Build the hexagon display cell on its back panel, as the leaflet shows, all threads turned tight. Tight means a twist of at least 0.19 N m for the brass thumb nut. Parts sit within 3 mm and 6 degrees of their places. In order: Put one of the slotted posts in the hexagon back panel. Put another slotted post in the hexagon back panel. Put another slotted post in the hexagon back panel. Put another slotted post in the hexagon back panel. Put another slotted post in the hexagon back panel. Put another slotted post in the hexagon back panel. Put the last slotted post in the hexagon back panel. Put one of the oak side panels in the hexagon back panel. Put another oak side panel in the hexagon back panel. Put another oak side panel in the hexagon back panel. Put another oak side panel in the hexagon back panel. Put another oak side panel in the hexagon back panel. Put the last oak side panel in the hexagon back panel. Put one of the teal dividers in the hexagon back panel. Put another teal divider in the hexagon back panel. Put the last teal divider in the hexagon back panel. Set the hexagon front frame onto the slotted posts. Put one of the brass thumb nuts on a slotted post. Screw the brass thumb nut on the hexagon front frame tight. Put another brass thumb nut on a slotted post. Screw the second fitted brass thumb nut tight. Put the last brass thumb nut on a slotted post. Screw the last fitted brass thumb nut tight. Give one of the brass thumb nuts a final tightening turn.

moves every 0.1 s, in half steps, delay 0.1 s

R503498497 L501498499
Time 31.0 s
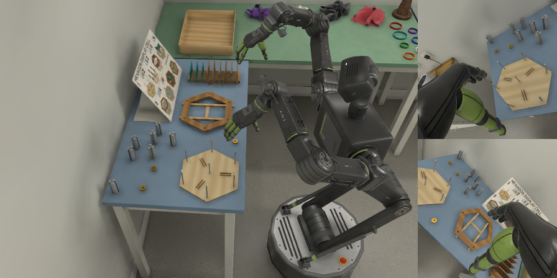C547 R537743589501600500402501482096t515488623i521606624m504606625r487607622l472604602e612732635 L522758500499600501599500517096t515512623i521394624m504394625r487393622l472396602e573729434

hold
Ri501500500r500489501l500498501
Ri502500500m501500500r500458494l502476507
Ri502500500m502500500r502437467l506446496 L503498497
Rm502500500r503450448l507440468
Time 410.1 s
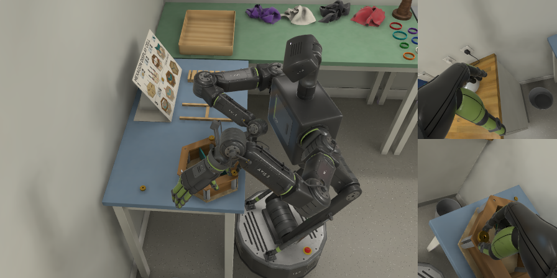C547 R515807489501600501409501458011t514527625i517562626m507545569r490542562l478541556e487748556 L484725411500600500596500526096t515512623i521394624m504394625r487393622l472396602e564725405

Rt502498500i498502500
Rt501496500i499505500
Rt499496499i500504499
Rt494498499i506502499
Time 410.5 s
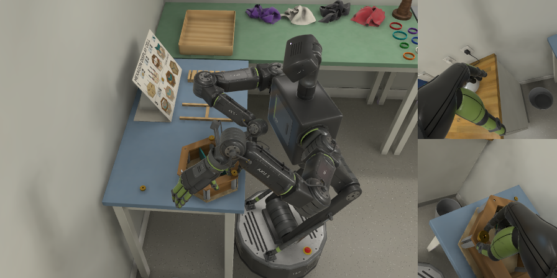C547 R515807489501600500409501458015t517525625i515565626m507545569r490542562l478541556e487748556 L484725411500600500596500526096t515512623i521394624m504394625r487393622l472396602e564725405

Rt487502500i512498500
Rt484506500i514494500
Rt488508500i510492500
Rt498510500i502491499
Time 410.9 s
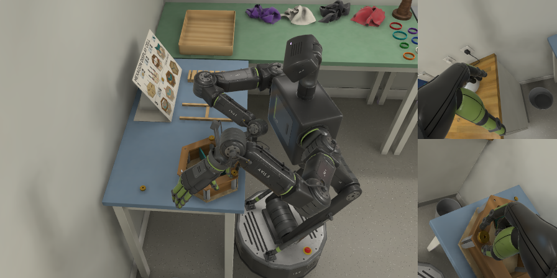C547 R515807489501600501409501458012t502527625i529562626m507545569r490542562l478541556e487748556 L484725411500600500596500526096t515512623i521394624m504394625r487393622l472396602e564725405

Rt508514499i495487497
Rt513516498i492484495
Rt514510499i493487495
Rt514509499i493488495
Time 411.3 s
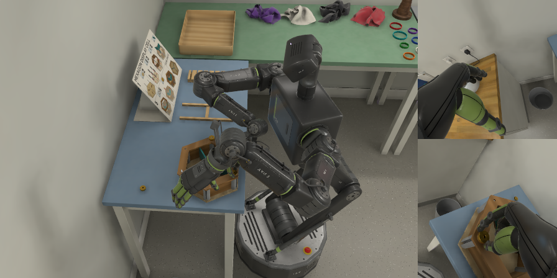C547 R515807489501600501409501458002t502534625i529556626m507545569r490542562l478541556e487748556 L484725411500600500596500526096t515512623i521394624m504394625r487393622l472396602e564725405

Rt514510498i492488494
Rt514511497i492487494
Rt514513496
Rt514515495i494485494
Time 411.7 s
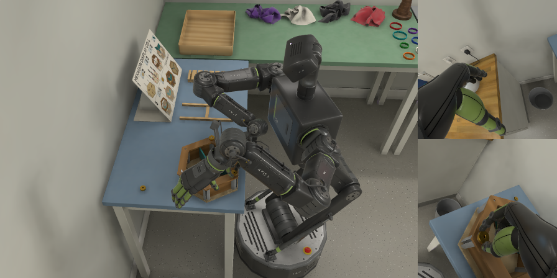C547 R515807489501600500409501458008t506530625i524560626m507545569r490542562l478541556e487748556 L484726410500600501596500526096t515512623i521394624m504394625r487393622l472396602e564725405

hold
Rt512518494i496484493
Rt509519494i499483494
Rt503500499i498501499
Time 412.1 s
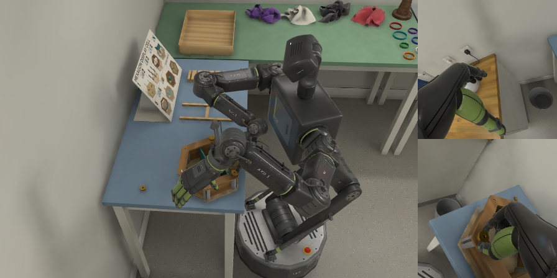C547 R515807489501600501409501458011t515527625i516562626m507545569r490542562l478541556e487748556 L484725411500600500596500526096t515512623i521394624m504394625r487393622l472396602e564725405

Rt501496500i500504500
Rt500496500i499504500
R501498501t496497500i503502500
Rt489500500i509499500
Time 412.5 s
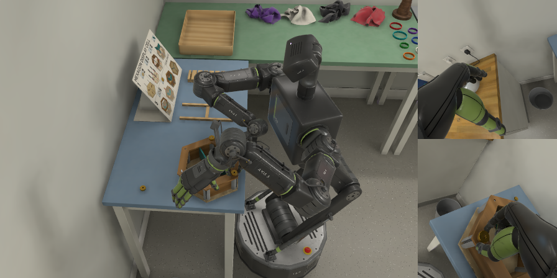C547 R515807488501600500409501458016t517524625i515566626m507545569r490542562l478541556e487748556 L484725410500600500596500526096t515512623i521394624m504394625r487393622l472396602e564725405

Rt484505500i514495500
Rt486508500i513493500
Rt494509499i506492499
Rt505512499i497489497
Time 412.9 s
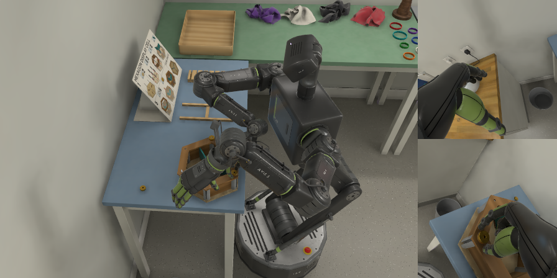C547 R515807489501600500409501458007t499530625i531559626m507545569r490542562l478541556e487748556 L484725411500600500596500526096t515512623i521394624m504394625r487393622l472396602e564725405

Rt512515498i492485495
Rt515510499
Ri493488496
Rt514510498i493488495
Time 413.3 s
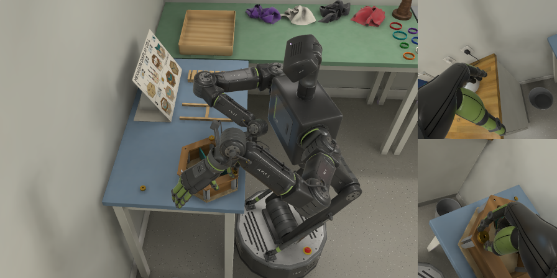C547 R515807489501600501409501458003t503533625i529557625m507545569r490542562l478541556e487748556 L484725411500600500596500526096t515512623i521394624m504394625r487393622l472396602e564725405

Rt513511497i493487494
Rt513513496i493486494
Rt514514496
Rt513516495i494485494
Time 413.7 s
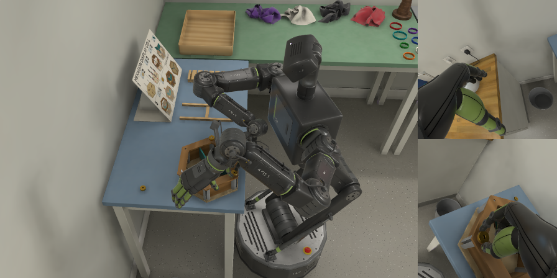C547 R515807488501600500409501458008t507529625i523560626m507545569r490542562l478541556e487748556 L483726410500600501596500526096t515512623i521394624m504394625r487393622l472396602e564725405

Rt512517495
Rt511518494
Rt504500500i498500500
Rt503498500i499503500
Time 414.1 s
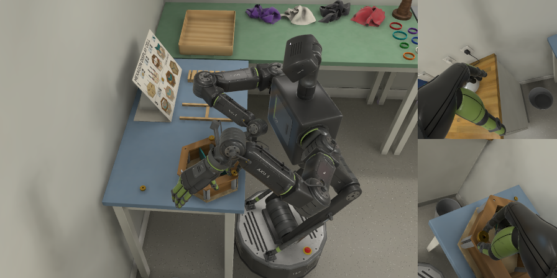C547 R515807489501600501409501458011t515527625i516562626m507545569r490542562l478541556e487748556 L483725411500600500596500526096t515512623i521394624m504394625r487393622l472396602e564725405

Rt502496499i499505499
Rt500497499i501503499
Rt492499500i506501500
Rt486503500i513497500
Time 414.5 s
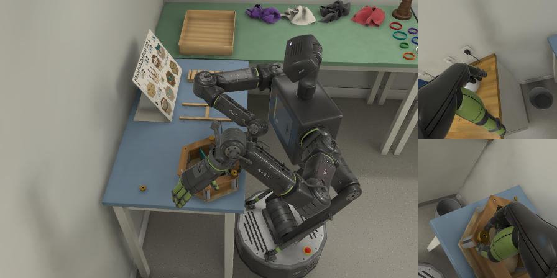C547 R515807488501600501409501458018t514523624i517567625m507545569r490542562l478541556e487748556 L484725410500600501596500526096t515512623i521394624m504394625r487393622l472396602e564725405

Rt484507500i514493500
Rt490508500i509492500
Rt500511500i500490499
Rt509514499i493486496
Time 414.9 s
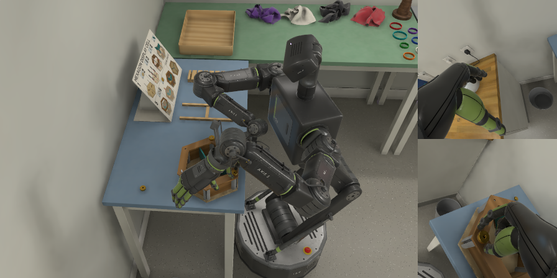C547 R515807489501600501409501458007t499530625i531560626m507545569r490542562l478541556e487748556 L484725411500600500596500526096t515512623i521394624m504394625r487393622l472396602e564725405

Rt513516497i491484494
Rt514510499i493488496
Ri494488495
Rt514510498i494487495
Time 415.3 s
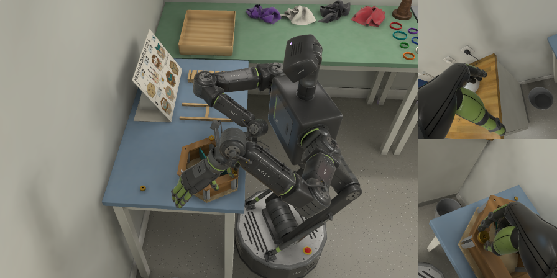C547 R515807489501600500409501458004t503533625i527558626m507545569r490542562l478541556e487748556 L484725411500600500596500526096t515512623i521394624m504394625r487393622l472396602e564725405

Rt514512497i494487494
Rt514513495i493486493
Rt514515495
Rt512517494i495485493
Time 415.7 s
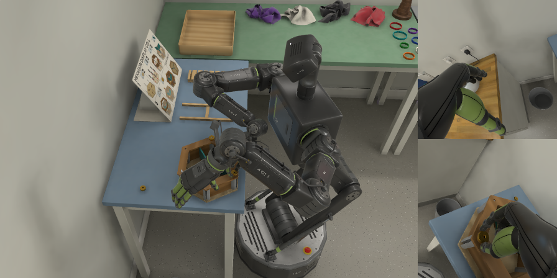C547 R515807489501600501409501458009t509529625i522561626m507545569r490542562l478541556e487748556 L483726411500600500596500526096t515512623i521394624m504394625r487393622l472396602e564725405

Rt510518494i497484494
Rt509519494
Rt503499499i498501500
Rt501496500i499504500
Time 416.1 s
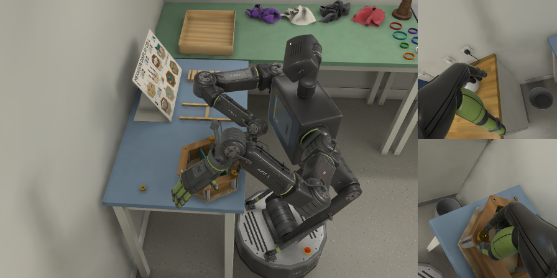C547 R515807489501600501409501458011t516527625i515562626m507545569r490542562l478541556e487748556 L484725411500600500596500526096t515512623i521394624m504394625r487393622l472396602e564725405

Rt500496500i499504500
Rt495497500i504502500
Rt489501500i511499500
Rt484506500i515495500
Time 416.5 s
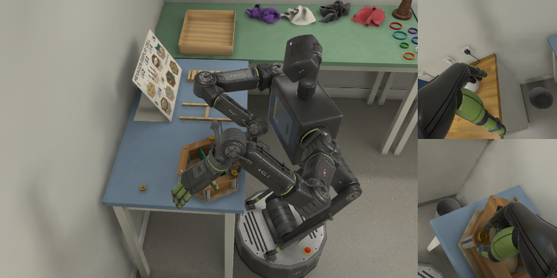C547 R515807488501600500409501458017t514523625i517566626m507545569r490542562l478541556e487748556 L484725410500600501596500526096t515512623i521394624m504394625r487393622l472396602e564725405

Rt486508500i512493500
Rt496510500i504491499
Rt507513499i496487497
Rt513516498i491484495
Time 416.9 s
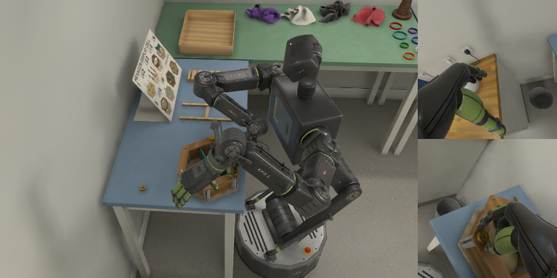C547 R515807489501600500409501458004t500532625i531558625m507545569r490542562l478541556e487748556 L484725411500600500596500526096t515512623i521394624m504394625r487393622l472396602e564725405

Rt514510499i492487496
Rt514509499i493488495
Rt515510498
R503500503t514512497i493487494
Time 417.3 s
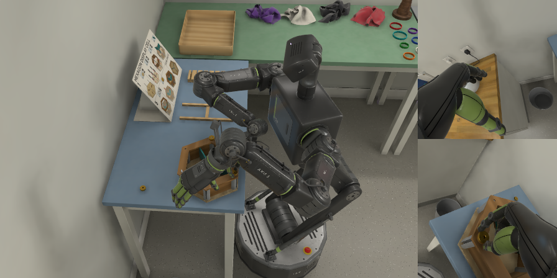C547 R515807489501600500409501458004t504532625i528557626m507545569r490542562l478541556e487748556 L484725411500600500596500526096t515512623i521394624m504394625r487393622l472396602e564725405

Rt514513496i493487494
Rt514514495i493486493
Rt514516494i495485493
Ri496484493
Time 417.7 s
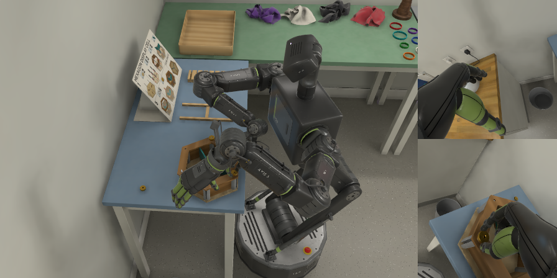C547 R515807489501600500409501458010t510528625i521561626m507545569r490542562l478541556e487748556 L484725411500600500596500526096t515512623i521394624m504394625r487393622l472396602e564725405

Rt510518494i498483494
Rt503500500i497500500
Rt501497500i498503500
Rt501495500i499504500
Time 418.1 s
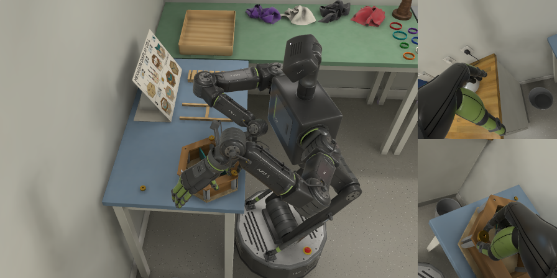C547 R515807489501600500409501458013t516526625i515564626m507545569r490542562l478541556e487748556 L484725411500600500596500526096t515512623i521394624m504394625r487393622l472396602e564725405

Rt498497500i502503500
Rt491499500i508500500
Rt485504500i513496500
Rt485507500i514493500
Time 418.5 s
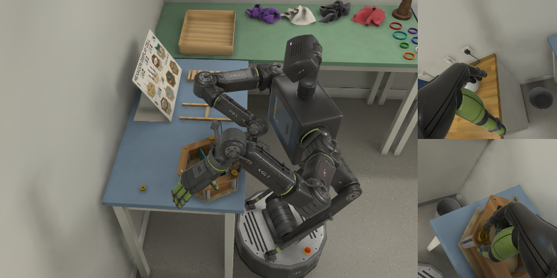C547 R515807489501600501409501458017t511523625i521566626m507545569r490542562l478541556e487748556 L484725410500600500596500526096t515512623i521394624m504394625r487393622l472396602e564725405

Rt492509499i508492499
Rt503512499i499489498
Rt510515498i492485495
Rt512515498i491484495
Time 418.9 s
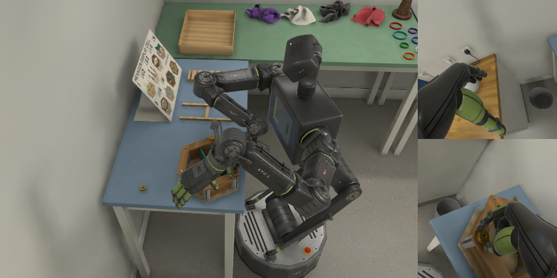C547 R515807489501600501409501458002t501533624i530557625m507545569r490542562l478541556e487748556 L484725411500600500596500526096t515512623i521394624m504394625r487393622l472396602e564725405

Rt514509499i493488495
Rt514510499i493488495
Rt514510498
Rt514512497i493487494
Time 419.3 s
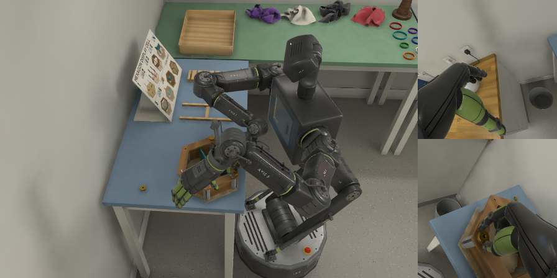C547 R515807489501600500409501458005t504532625i527558626m507545569r490542562l478541556e487748556 L484725411500600500596500526096t515512623i521394624m504394625r487393622l472396602e564725405

Rt514514495
Ri494485493
Rt512517494i495484493
hold
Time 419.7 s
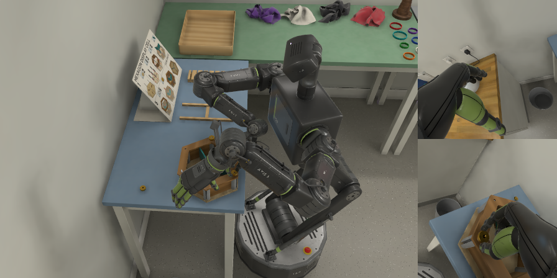C547 R515807489501600500409501458010t511528625i520562626m507545569r490542562l478541556e487748556 L483725411500600500596500526096t515512623i521394624m504394625r487393622l472396602e564725405

Rt509519494i499483494
Rt503498500i499502500
Rt501495500i500504500
Rt498495500i500504500
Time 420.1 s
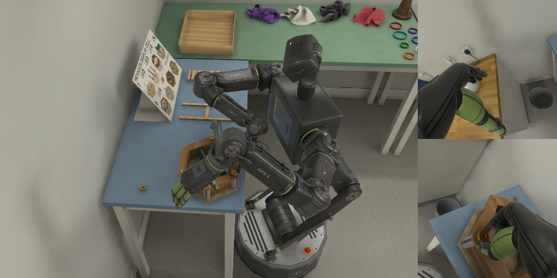C547 R515807489501600501409501458013t517526625i515564626m507545569r490542562l478541556e487748556 L484725411500600500596500526096t515512623i521394624m504394625r487393622l472396602e564725405

Rt493498500i505502500
Rt487502500i512498500
Rt485507500i515494500
Rt489508500i511492500
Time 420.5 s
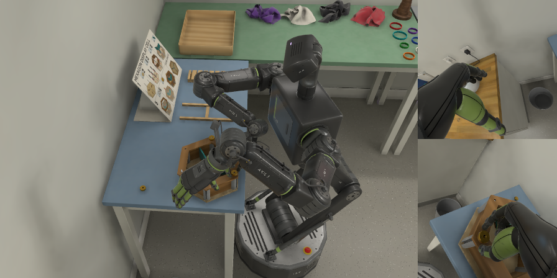C547 R515807489501600501409501458016t507524625i524566626m507545569r490542562l478541556e487748556 L484725410500600500596500526096t515512623i521394624m504394625r487393622l472396602e564725405

Rt498510499i502490498
Rt508514498i494486496
Rt512516498i491484495
Rt514509499i493487496
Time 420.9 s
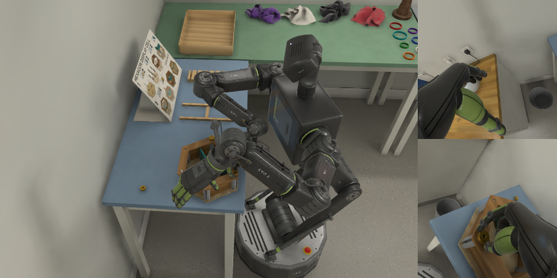C547 R515807489501600501409501458002t502534624i530556625m507545569r490542562l478541556e487748556 L484725411500600500596500526096t515512623i521394624m504394625r487393622l472396602e564725405

Ri493488495
Rt514510498i493488494
Rt514512497i492487494
Rt514513496
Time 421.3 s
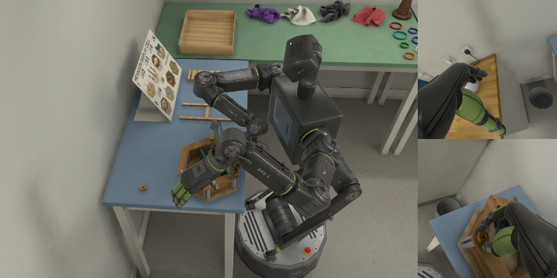C547 R515807489501600500409501458006t506531625i526559626m507545569r490542562l478541556e487748556 L483725411500600500596500526096t515512623i521394624m504394625r487393622l472396602e564725405

Rt514515495i493486493
Ri494485493
Rt512517494
Ri499483494
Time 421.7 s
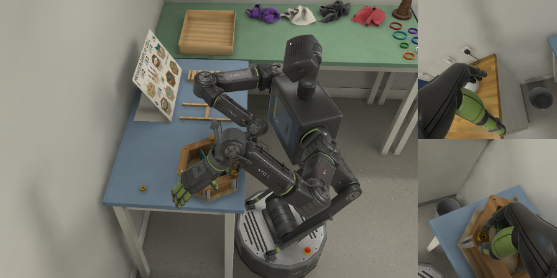C547 R515807489501600500409501458011t513528625i518562626m507545569r490542562l478541556e487748556 L484725411500600500596500526096t515512623i521394624m504394625r487393622l472396602e564725405

Rt503500499i498500500
Rt501496500i499504500
Rt500496500i499504500
R501498501t496497500i503502500
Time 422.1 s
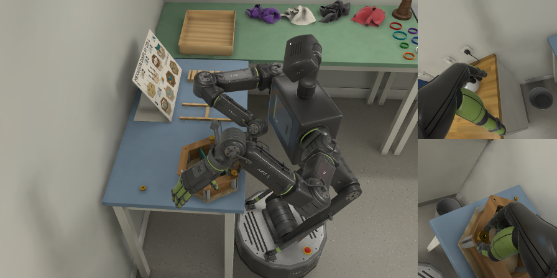C547 R515807489501600500409501458015t516525625i515565626m507545569r490542562l478541556e487748556 L484725411500600500596500526096t515512623i521394624m504394625r487393622l472396602e564725405

Rt490500500i510499500
Rt484505500i514495500
Rt486508500i513493500
Rt494509500i506492499
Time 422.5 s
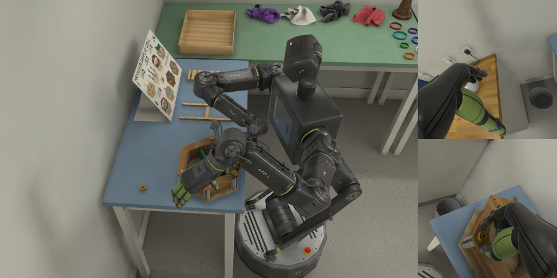C547 R515807489501600500409501458011t501527625i529562626m507545569r490542562l478541556e487748556 L484725411500600500596500526096t515512623i521394624m504394625r487393622l472396602e564725405

Rt505512499i497488497
Rt512515498i492485495
Rt514510499i492487496
Rt514509499
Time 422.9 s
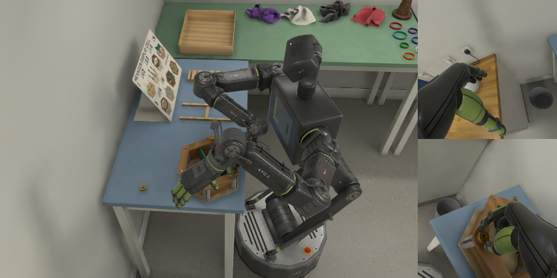C547 R515807489501600501409501458002t502534625i529556625m507545569r490542562l478541556e487748556 L484725411500600500596500526096t515512623i521394624m504394625r487393622l472396602e564725405

Rt514510498i493488495
Rt513512497i493487494
Rt513513496
Rt513515495i494486493
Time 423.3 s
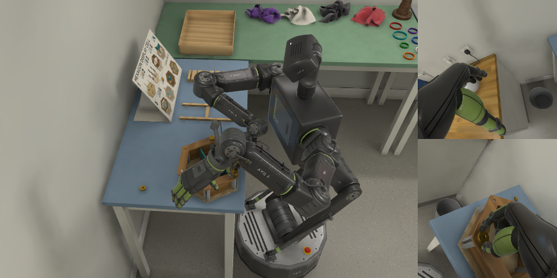C547 R515807489501600500409501458008t507529625i524559626m507545569r490542562l478541556e487748556 L483726411500600500596500526096t515512623i521394624m504394625r487393622l472396602e564725405

Rt513516495
Ri495484494
Rt510518494
Rt504500499i497500500
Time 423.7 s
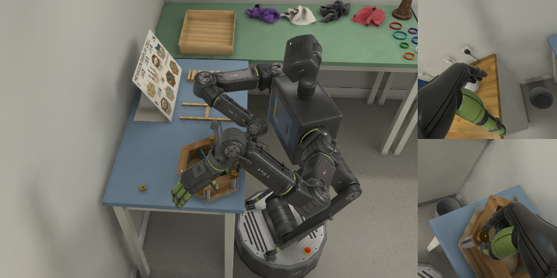C547 R515807489501600500409501458011t514527625i517562626m507545569r490542562l478541556e487748556 L484725411500600500596500526096t515512623i521394624m504394625r487393622l472396602e564725405

Rt502498499i500502500
Rt501496500i500504500
Rt499497500i501503499
Rt492499500i506501499
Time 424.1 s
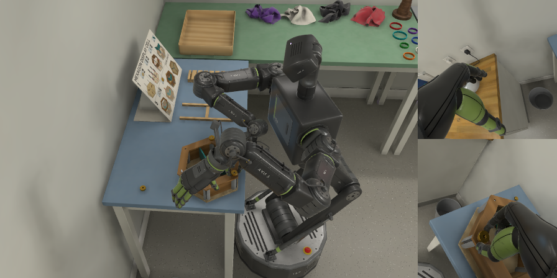C547 R515807489501600500409501458016t517524625i515566626m507545569r490542562l478541556e487748556 L484725411500600500596500526096t515512623i521394624m504394625r487393622l472396602e564725405

Rt486503500i513497500
Rt484507500i514494500
Rt490508500i509492500
Rt500511499i500490498
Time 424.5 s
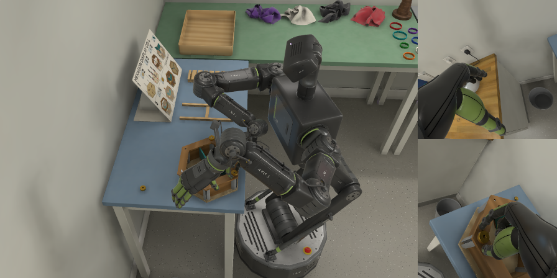C547 R515807489501600501409501458011t501527625i530562626m507545569r490542562l478541556e487748556 L484725411500600500596500526096t515512623i521394624m504394625r487393622l472396602e564725405

Rt509514498i493486496
Rt513515498i492484495
Rt513508499i493488496
Rt514509499
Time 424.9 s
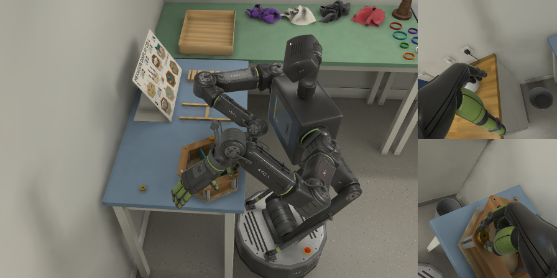C547 R515807488501600500409501458001t502534624i529556625m507545569r490542562l478541556e487748556 L484725410500600500596500526096t515512623i521394624m504394625r487393622l472396602e564725405

Rt514510498i492488494
Rt514512497
Rt514514496i494486494
Rt513515495i494485494
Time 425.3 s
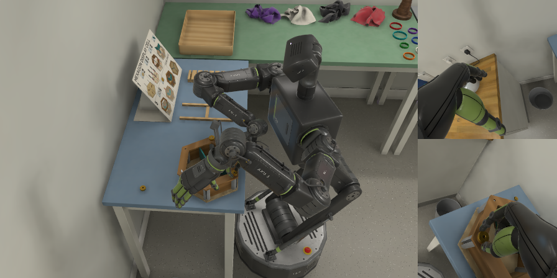C547 R515807489501600500409501458008t507530625i524560626m507545569r490542562l478541556e487748556 L483725411500600500596500526096t515512623i521394624m504394625r487393622l472396602e564725405

Rt513517494
hold
Ri500483494
Rt502499500i498502500
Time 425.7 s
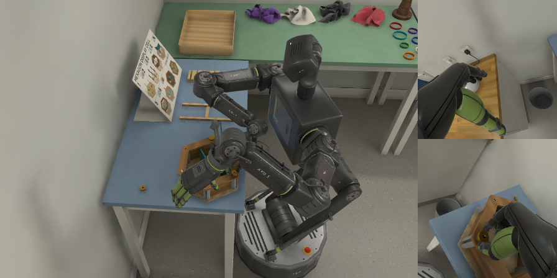C547 R515807489501600501409501458011t515527625i517562626m507545569r490542562l478541556e487748556 L483725411500600500596500526096t515512623i521394624m504394625r487393622l472396602e564725405

Rt501496500i498505500
hold
Rt496497499i504502499
Rt489501500i511499500
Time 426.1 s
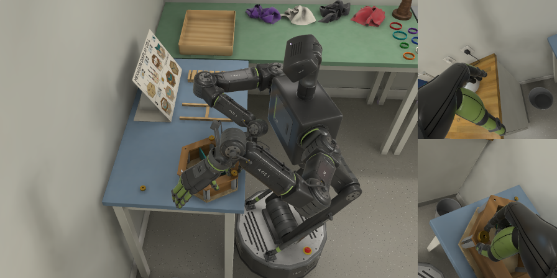C547 R515807488501600501409501458017t515523625i516566626m507545569r490542562l478541556e487748556 L484725410500600501596500526096t515512623i521394624m504394625r487393622l472396602e564725405

Rt484505500i514495500
Rt486508500i512493500
Rt496510500i504491499
Rt507513499i496487497
